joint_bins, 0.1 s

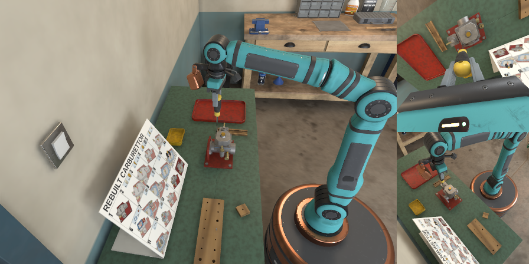R joints -5 -1 83 0 97 1, 636 50 285, 0 -1 -100, -7 100 -1, 31. Camera 338 846 871, 33 -67 -66, -91 -41 -4

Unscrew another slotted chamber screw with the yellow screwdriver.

128 128 128 128 128 86 50
